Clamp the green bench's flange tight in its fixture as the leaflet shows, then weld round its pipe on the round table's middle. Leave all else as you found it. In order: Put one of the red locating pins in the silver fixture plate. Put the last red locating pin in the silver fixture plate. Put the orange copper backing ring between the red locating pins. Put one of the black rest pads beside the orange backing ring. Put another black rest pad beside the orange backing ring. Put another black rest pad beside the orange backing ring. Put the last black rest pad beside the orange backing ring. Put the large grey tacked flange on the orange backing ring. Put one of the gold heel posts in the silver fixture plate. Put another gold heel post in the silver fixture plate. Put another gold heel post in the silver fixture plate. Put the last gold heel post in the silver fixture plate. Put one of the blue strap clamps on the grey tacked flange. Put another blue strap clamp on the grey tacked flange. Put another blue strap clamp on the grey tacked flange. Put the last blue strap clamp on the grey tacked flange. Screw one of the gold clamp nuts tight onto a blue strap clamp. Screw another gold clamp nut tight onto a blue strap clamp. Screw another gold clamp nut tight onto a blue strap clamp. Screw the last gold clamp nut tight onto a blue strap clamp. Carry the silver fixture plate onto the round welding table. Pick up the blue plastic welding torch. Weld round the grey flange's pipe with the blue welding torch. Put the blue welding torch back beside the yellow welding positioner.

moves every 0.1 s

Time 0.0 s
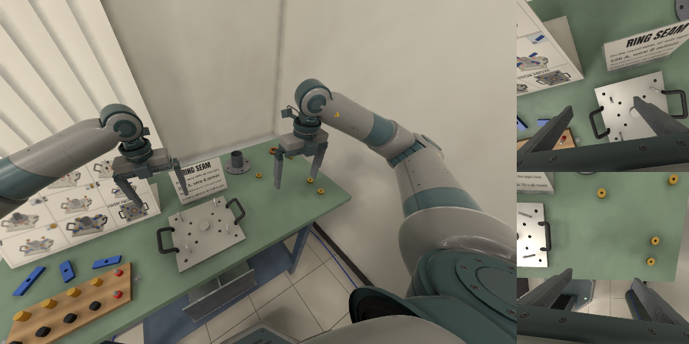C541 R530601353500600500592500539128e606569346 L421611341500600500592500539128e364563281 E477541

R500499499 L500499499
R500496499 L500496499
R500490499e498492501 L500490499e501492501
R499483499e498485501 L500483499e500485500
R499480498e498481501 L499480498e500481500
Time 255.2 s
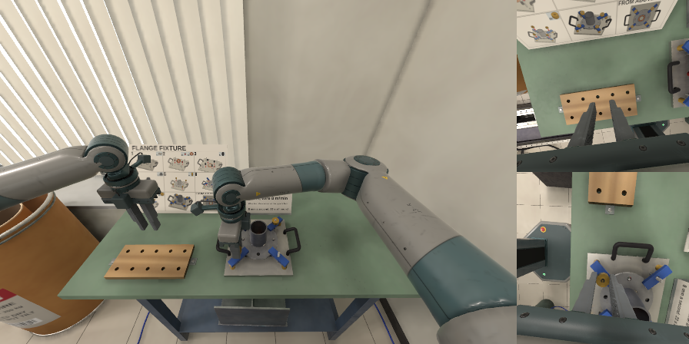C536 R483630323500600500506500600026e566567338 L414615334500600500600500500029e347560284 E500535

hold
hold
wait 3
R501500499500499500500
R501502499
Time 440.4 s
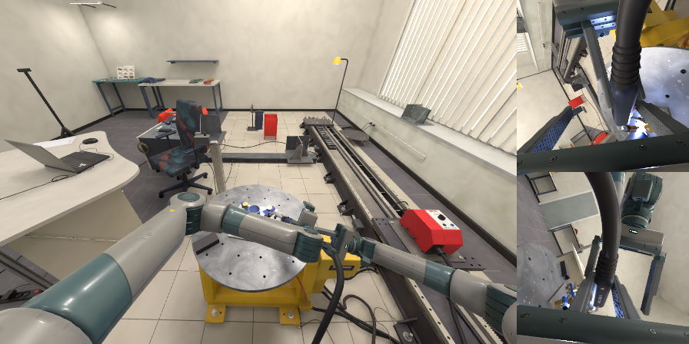C536 R541643350403478510525414545034e637613277 L542642367516559579465578449128e448594331 E500535

R506492513493498503500e492500512 L505496513495497502500
R506492513493498503500e492500513 L505497512494497501500
R505492513493497503500e492500513 L504497512494497501500
R505491513493497503500e492500513 L504496513494497501500
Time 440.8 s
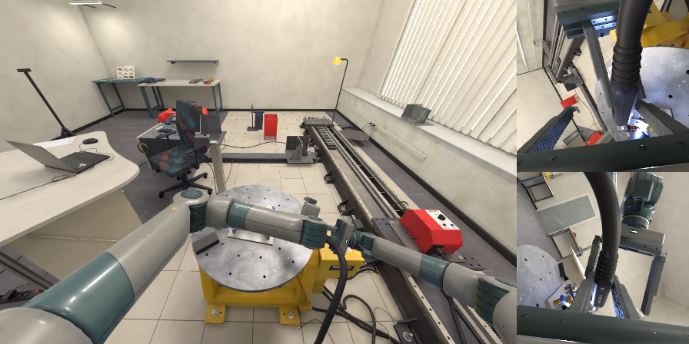C536 R543642354403476508525418551034e635612281 L543642371512564576465574442128e451592331 E500535

R504491513493497503500e491499513 L503496513494497501500
R504491513493498502500e492499513 L504495513495497501500
R504491514493497502500e490499514 L503496513495497501500
R503491514492497502500e490499514 L503496513495497500500
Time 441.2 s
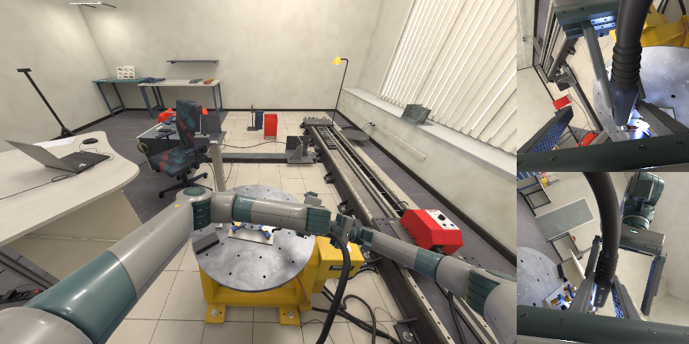C536 R545640359403475506524421557034e633611285 L545641376509569572466570437128e454589331 E500535

R503491514492497502500e490499515 L502496514494497500500
R502491514492498502500e490498514 L502496514494497500500
R502491514493498501500e490498515 L501496513494497500500
R502490514493497501500e489498515 L501495514495497500500
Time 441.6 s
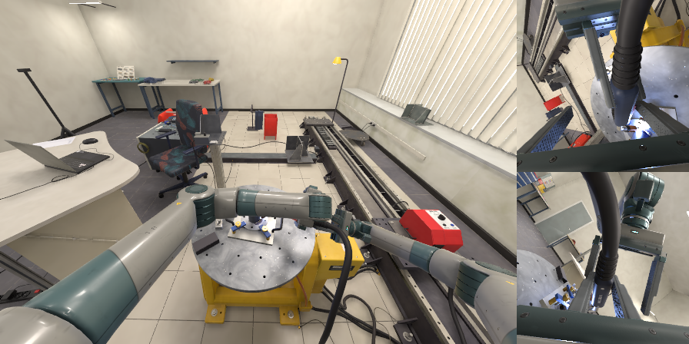C536 R547638364403475505523425562034e630610289 L545641380506574567468565431128e456587331 E500535

R501491515492497501500e488498516 L501496514495497499500
R501490515492497501500e488498516 L500495514495497499500
R501490515492498501500e488498516 L500495514494497499500
R500490515492497501500e486498516 L499495514494497499500
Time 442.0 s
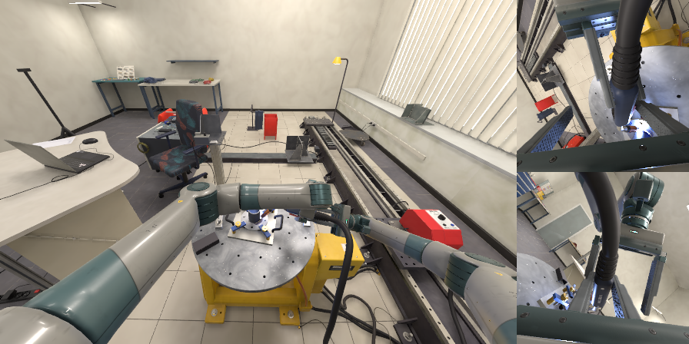C536 R547636369403475503520429568034e627609293 L546640385504578562471560426128e458585332 E500535

R500490515492497500500e486497517 L499495514494497499500
R499490515492497500500e485497518 L499496514495497499500
R499490516492498500500e486496517 L498496514495497499500
R498490514493498500500e485497517 L498496512495497499500
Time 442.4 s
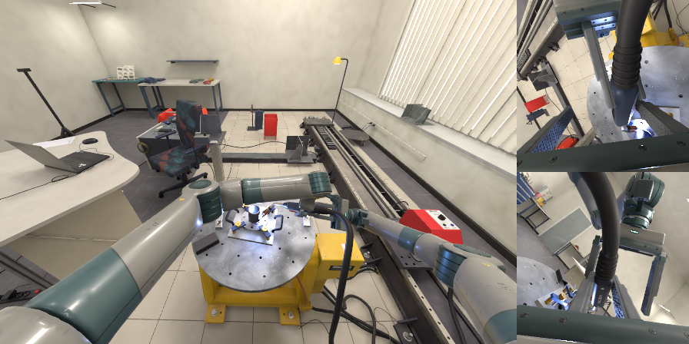C536 R548634374403477501517434573034e624607298 L546639390503582557474556421128e460583332 E500535

R498491510e488498513 L497500505
R498494505496499500500e491500508 L497503497
Re495502504 L497504493
hold
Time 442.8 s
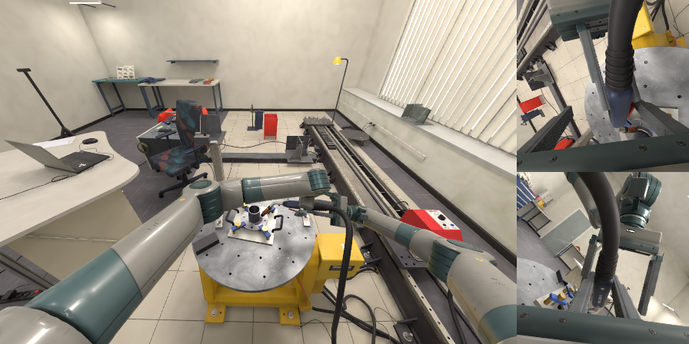C536 R548634376403477500515435575034e621607301 L545640390502583555475554420128e461583331 E500535

hold
hold
hold
hold
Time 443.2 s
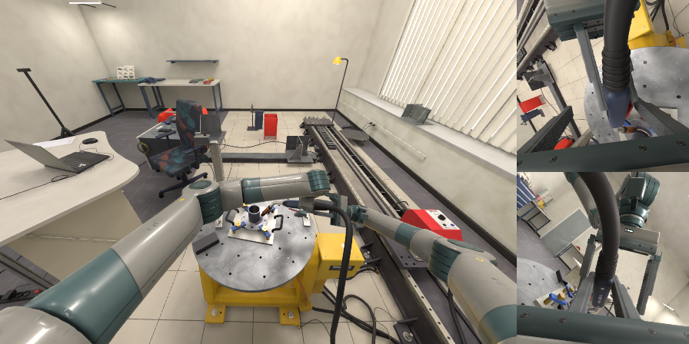C536 R548633376403477500515435575034e622607301 L545640390502583555475554420128e460584331 E500535

hold
hold
hold
hold
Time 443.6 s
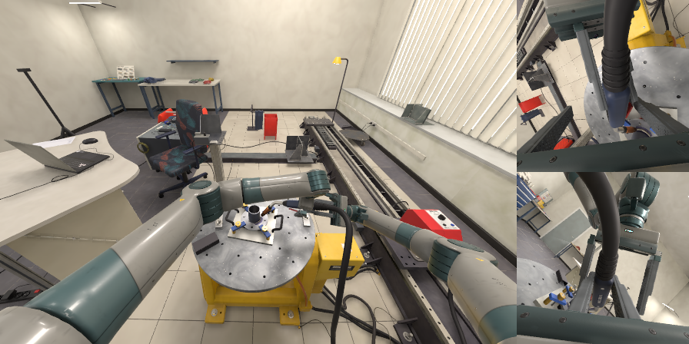C536 R548633376403477500515435575034e622607301 L545640390502583555475554420128e460584331 E500535

R498496499
hold
hold
hold
R502493500 L501491495500498499500
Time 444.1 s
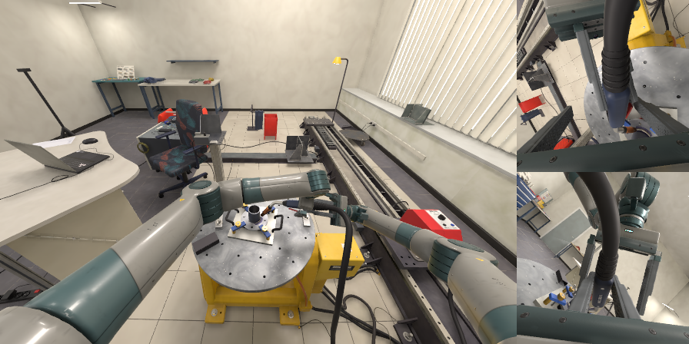C536 R548633376403477500515435575034e622606301 L545640390502583555475554420128e460584331 E500535

R505489501 L504481491499495498500
R511482502 L508467486498490496500
R515478502 L510457483498485495500
R518477499499501502500 L508456479498481494500
